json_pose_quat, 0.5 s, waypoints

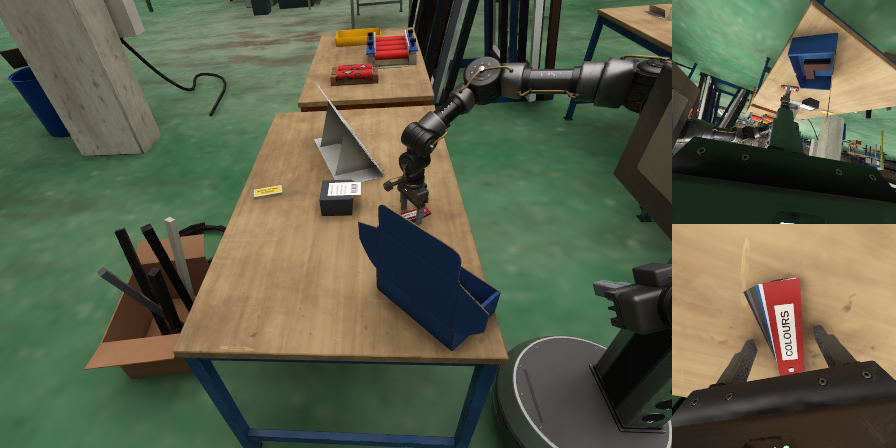R 595 -356 799, 0 0 -100, 49 -87 0, 80. L 376 265 1157, 15 -75 -65, 97 25 -7, 0. Base. Camera 713 655 1633, 11 -75 -65, -99 -7 -9
{"right": {"position": [0.595, -0.356, 0.799], "rotation": [0.001, -0.968, -0.251, -0.003], "gripper": 0.080}, "left": {"position": [0.376, 0.265, 1.157], "rotation": [0.312, 0.545, 0.726, -0.279], "gripper": 0.000}, "base": [0.000, 0.000, 0.000]}

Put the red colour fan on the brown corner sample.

{"right": {"position": [0.595, -0.356, 0.793]}}
